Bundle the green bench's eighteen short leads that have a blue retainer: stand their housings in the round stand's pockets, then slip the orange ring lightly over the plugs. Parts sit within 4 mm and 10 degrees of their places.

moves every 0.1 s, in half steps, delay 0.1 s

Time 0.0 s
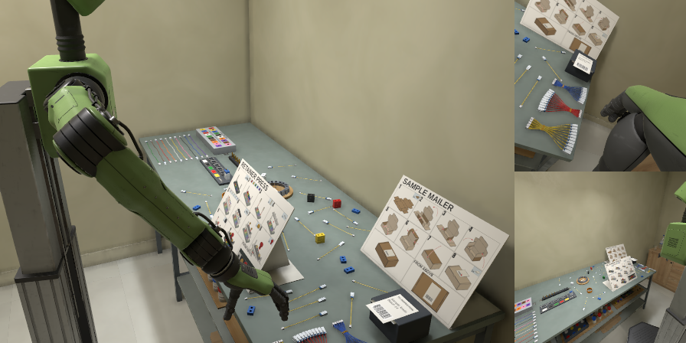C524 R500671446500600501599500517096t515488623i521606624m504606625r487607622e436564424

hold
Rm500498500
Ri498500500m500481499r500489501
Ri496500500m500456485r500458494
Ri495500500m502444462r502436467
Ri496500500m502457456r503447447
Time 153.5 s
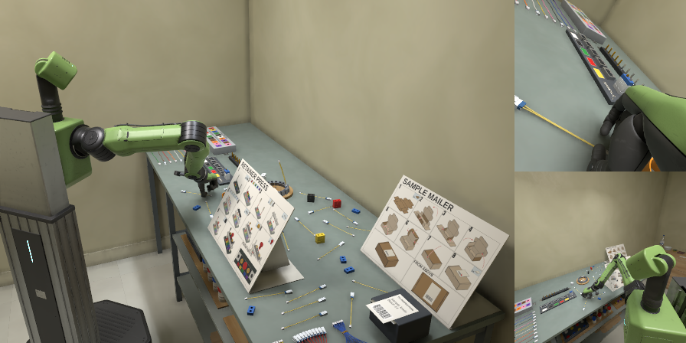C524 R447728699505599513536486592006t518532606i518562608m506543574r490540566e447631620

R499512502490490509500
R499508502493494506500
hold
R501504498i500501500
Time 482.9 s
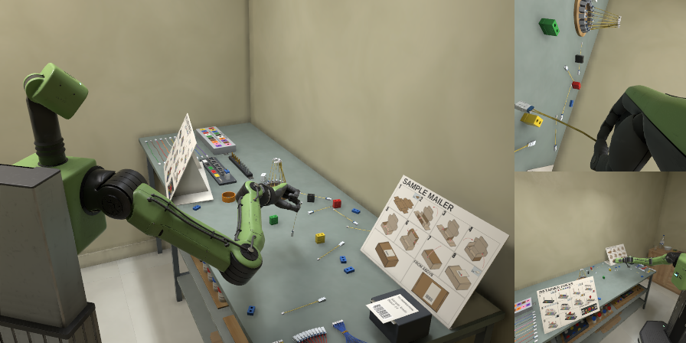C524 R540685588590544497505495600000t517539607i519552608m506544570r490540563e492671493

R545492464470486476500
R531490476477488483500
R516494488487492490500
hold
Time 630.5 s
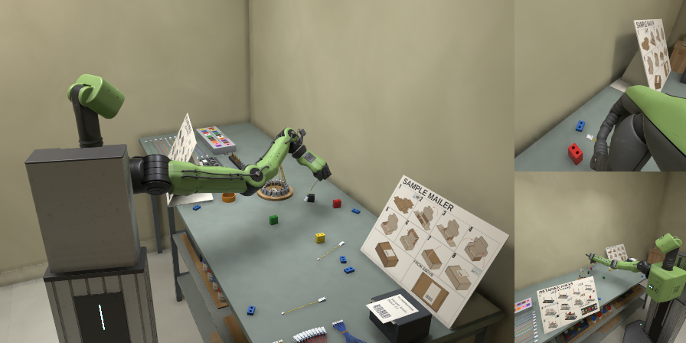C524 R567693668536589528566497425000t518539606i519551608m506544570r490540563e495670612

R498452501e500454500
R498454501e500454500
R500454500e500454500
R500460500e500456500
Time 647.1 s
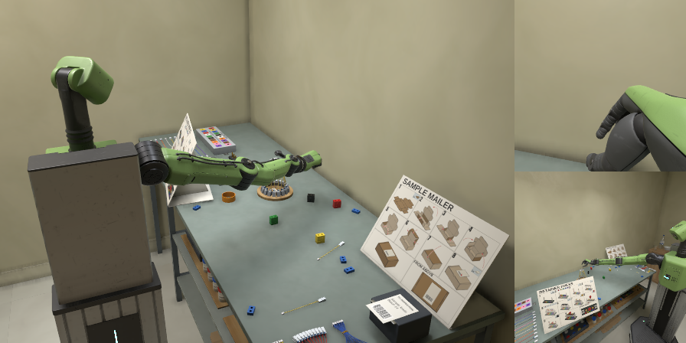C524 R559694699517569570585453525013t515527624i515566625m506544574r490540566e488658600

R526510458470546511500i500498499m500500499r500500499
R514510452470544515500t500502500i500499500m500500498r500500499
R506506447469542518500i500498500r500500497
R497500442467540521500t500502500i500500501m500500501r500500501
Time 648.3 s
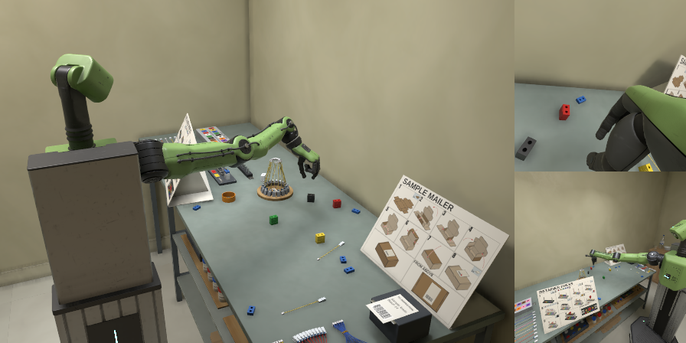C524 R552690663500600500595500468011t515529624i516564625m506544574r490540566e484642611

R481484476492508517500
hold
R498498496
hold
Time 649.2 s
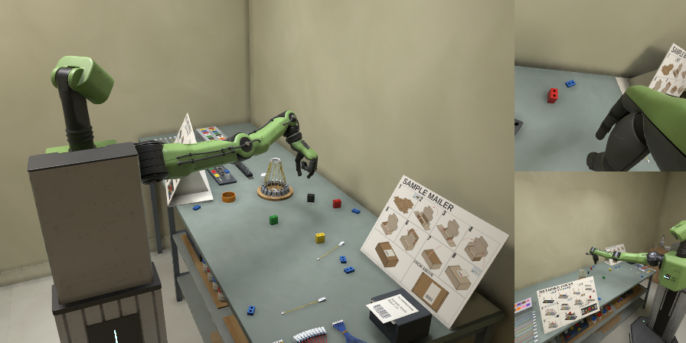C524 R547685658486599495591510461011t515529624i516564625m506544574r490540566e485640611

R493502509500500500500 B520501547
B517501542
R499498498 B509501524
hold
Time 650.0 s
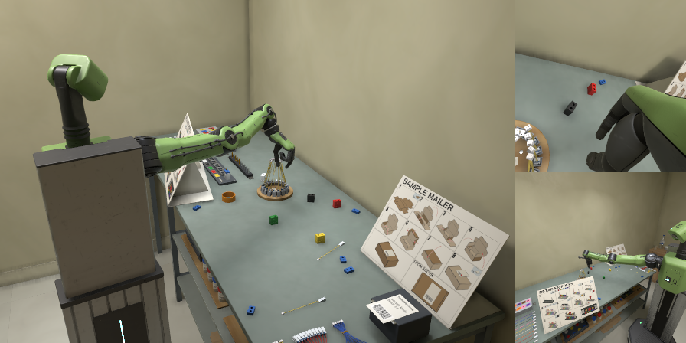C524 R527685681487599493595511471011t515529624i516564625m506544574r490540566e471640628

hold
hold
R494500502504508499500 B500500500
R490500507506516498500
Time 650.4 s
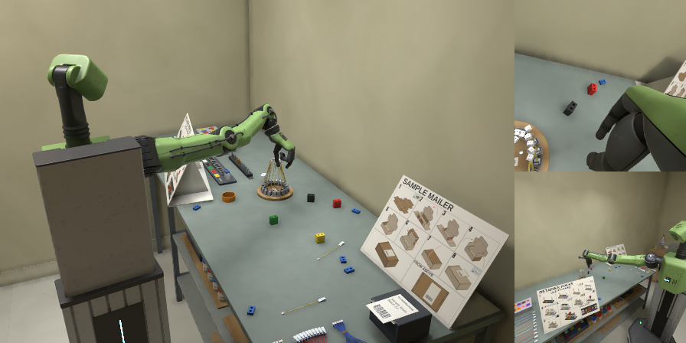C524 R527685681487599493595511471011t515529624i516564625m506544574r490540566e471640628

R486500509508518498500
R487500506508518498500
hold
R496500501502504499500
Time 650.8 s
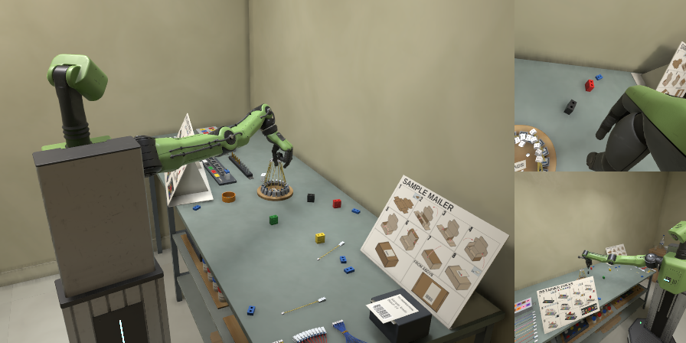C524 R525686683488599500591511460011t515529624i516564625m506544574r490540566e470640629

hold
hold
R505496509505504490500t500498500i500503500
R511494522513508479500
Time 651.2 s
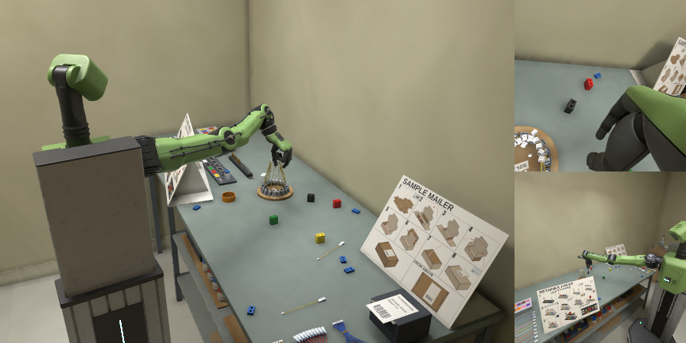C524 R525686683488599501590511458011t515529624i516564625m506544574r490540566e470640629

R512492534522512470500
R512490540527512467500
R506490546533512465500
R498490547538510466500
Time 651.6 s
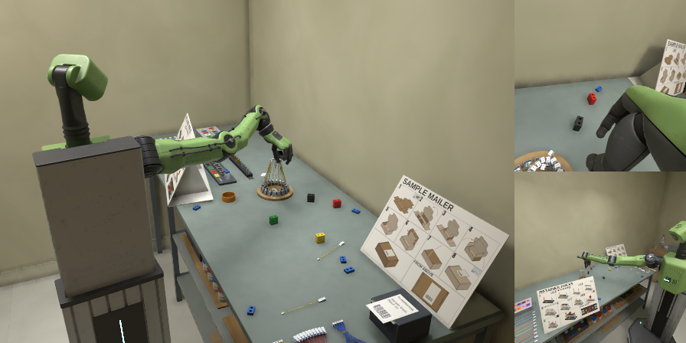C524 R528684690508598515588500452014t515527624i516567625m506544574r490540566e470645627

R488492550541508469500
R480498546542504473500
R481514533532502482500
R487526519518500490500
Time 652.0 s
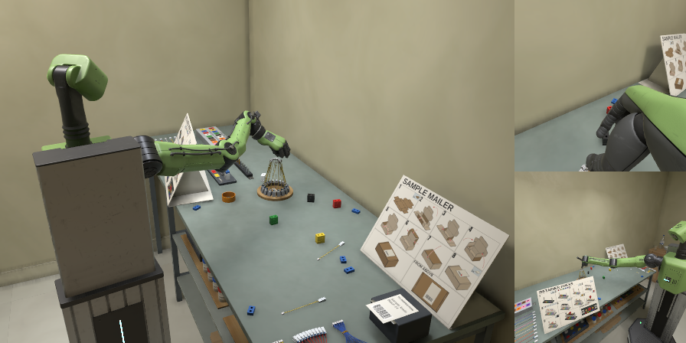C524 R527682701532585541584495446014t515527624i516567625m506544574r490540566e472653624

R495526510508498498500
R499520504
R500518500
R499516498
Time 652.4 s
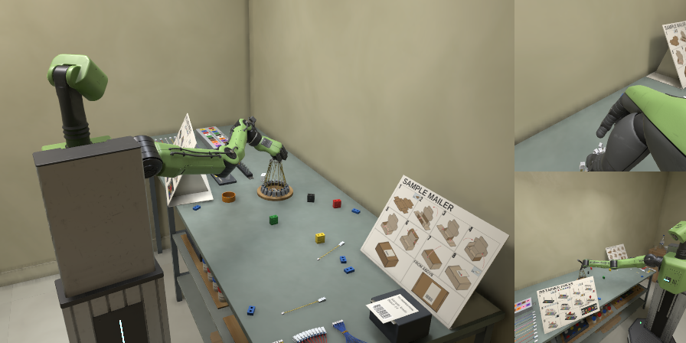C524 R525687704534580549584496447014t515527624i516567625m506544574r490540566e471656622

R499510498
R500504500
hold
hold
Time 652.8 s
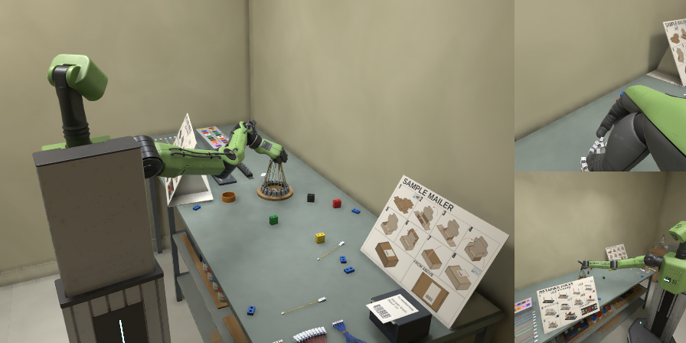C524 R525689704534580549584496447014t515527624i516567625m506544574r490540566e471657622

hold
hold
Rt500504500i500494500
Ri500492500
R498500501t500504500i500497500
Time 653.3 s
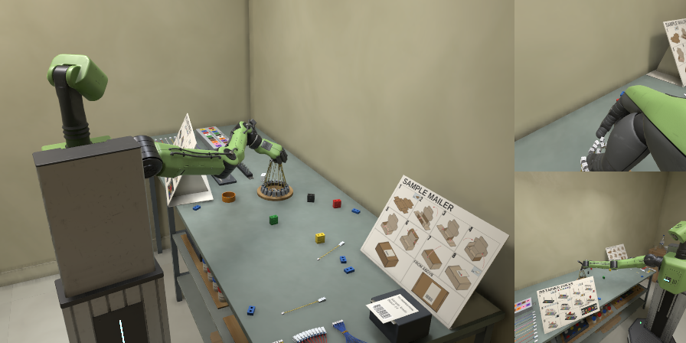C524 R525689704534580549585496447011t515528624i516565625m506544574r490540566e471657622

Rt500504500i500496500
hold
R498500501t500503500
Rt500501500
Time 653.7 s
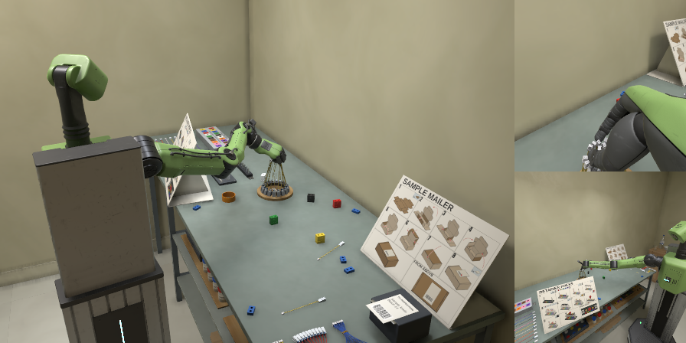C524 R525690704534580549585496447004t515533624i516560625m506544574r490540566e471657622

Rt500502500i500498500m500500498r500500498
Rt499500500i500499500m499500500r500499500
Rt500502500i500498500m500500499r500500499
Rm500500501r500500501
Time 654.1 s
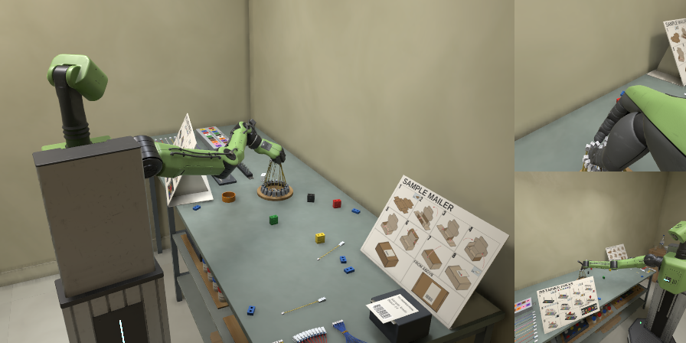C524 R525690704534580549585496447002t515534624i516558625m506544573r490540565e471657622

Rt500502499i500498499m500500499r500501499
Rt500495500i499506500m500500501r500500501
hold
hold
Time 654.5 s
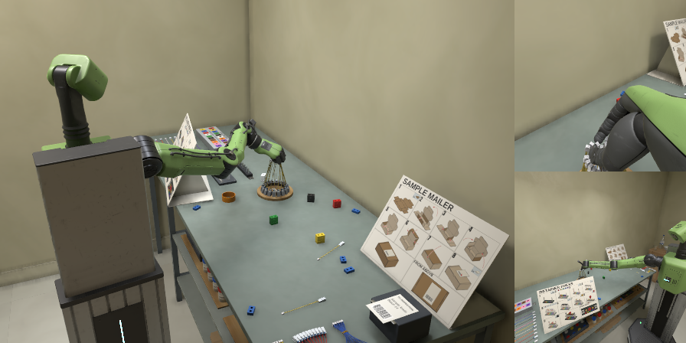C524 R525690704534580549585496447001t515535624i516557625m506544573r490541565e471657622

hold
hold
R500494500
R500488500i500501500
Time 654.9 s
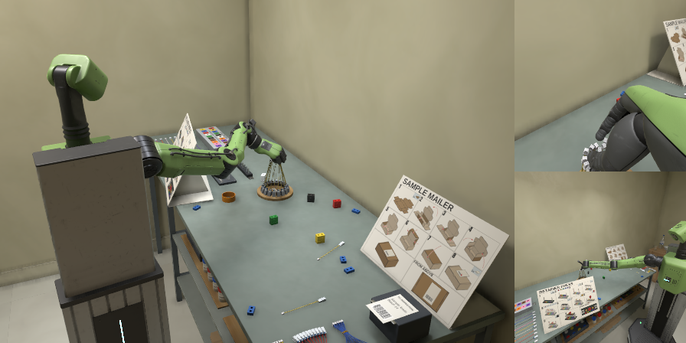C524 R525690704534580549585496447009t515530624i515563625m506544574r490540566e471657622

R500484500
R500482500
R501474498
R504468493494502502500
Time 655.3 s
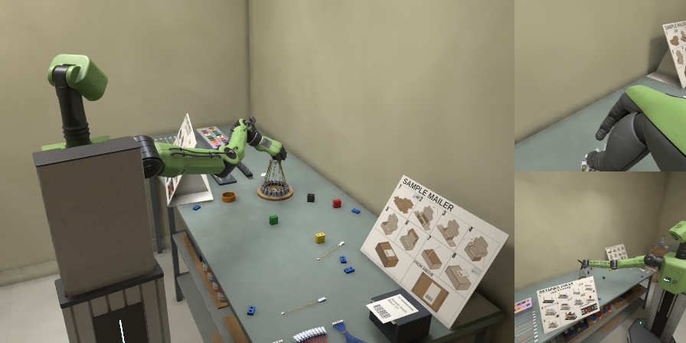C524 R525686704534580549584496447009t515530624i515563625m506544574r490540566e471656622

R514476479478500511500
R524490461465498521500
R520500450457496530500
R509506447458492534500
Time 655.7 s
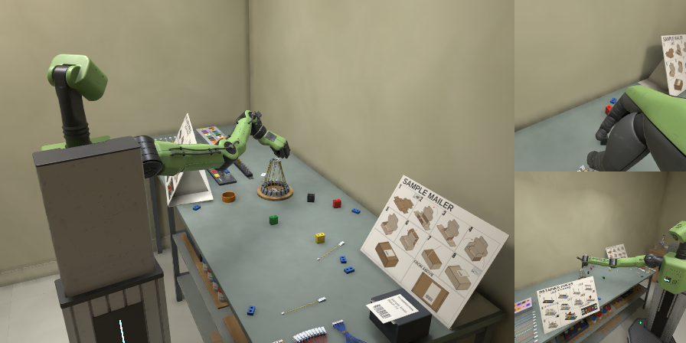C524 R528683698525591533585495448009t515530624i515563625m506544574r490540566e471651625

R499510448461490537500
R491510450465488538500
R488508460474486531500
R487506471480488525500
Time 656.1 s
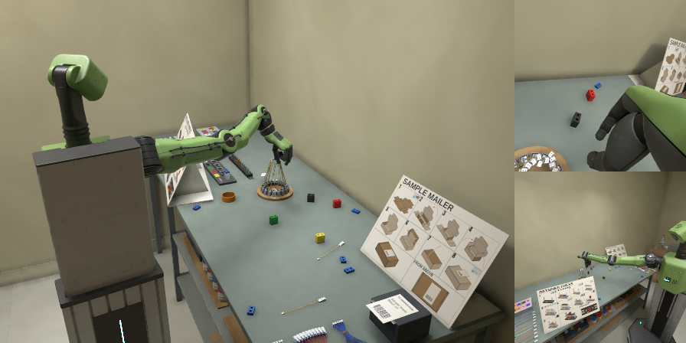C524 R527685686497600508589506455009t515530624i515563625m506544574r490540566e470643628

R490504482490494514500
hold
R499500498500500500500
hold
R499498502500498500500
R496498514501488502500
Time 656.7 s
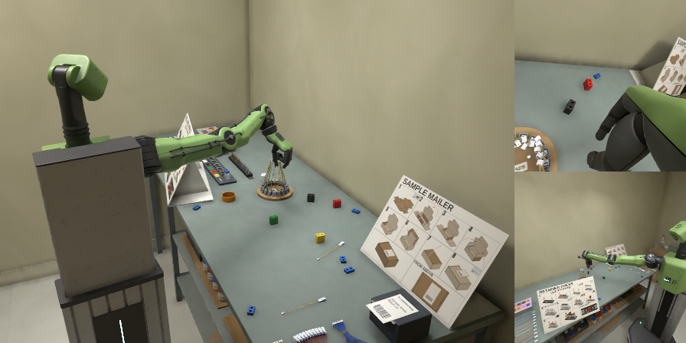C524 R525686683489599501590511458009t515530624i515563625m506544574r490540566e470640629

R489498526503478503500
R485498540503466503500
R482494550505458503500
R479492555504452501500
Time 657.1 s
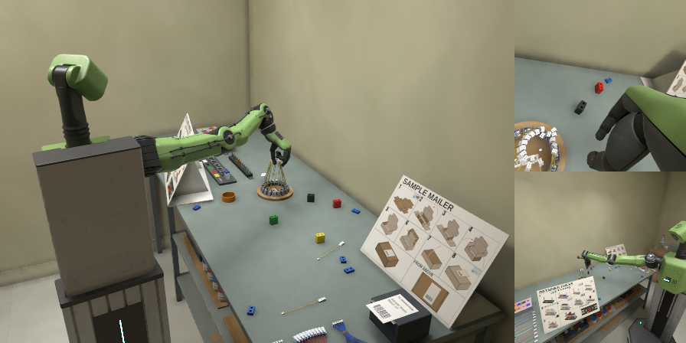C524 R524685687487599501594513469009t515530624i515563625m506544574r490540566e469640630

R476488558504450499500
R476486558505450496500
R478486553505454496500
R484504538503468497500
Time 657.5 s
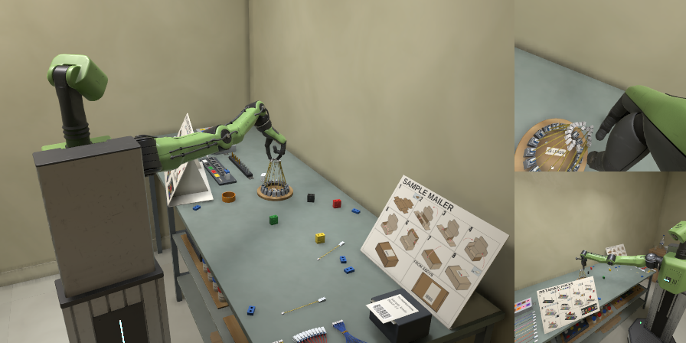C524 R519684698487599499599513504009t515530624i515563625m506544574r490540566e466639632

R490520522501484498500
R497524509501494498500
R501520502
R500518500499500498500
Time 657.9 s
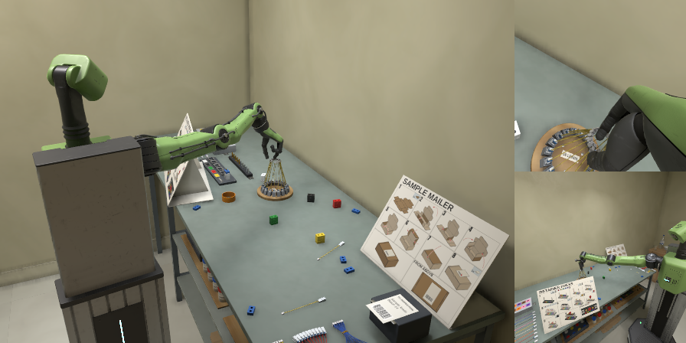C524 R516686705490599498596511524009t515530624i515563625m506544574r490540566e464639633

R498516499
hold
R500502500
hold
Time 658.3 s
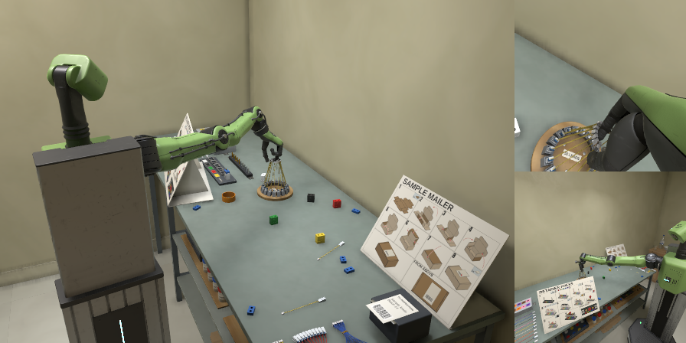C524 R516689705491600497596510524009t515530624i515563625m506544574r490540566e463640634

hold
hold
hold
Rt500504500i500496500
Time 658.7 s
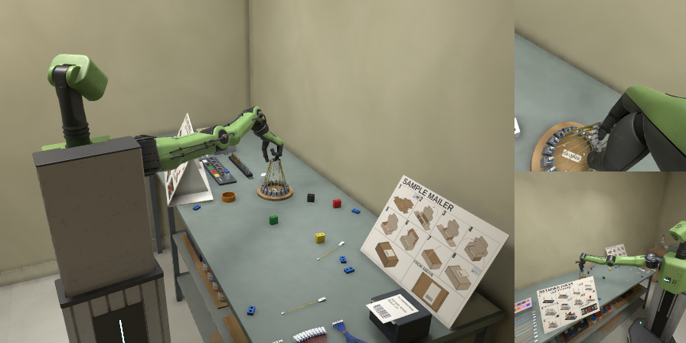C524 R516689705491600497596510524009t515530624i515563625m506544574r490540566e463640634

R498500499
Rt500504500i500496500
hold
R498500499500502500500t500502499i500498499m500500498r500500498
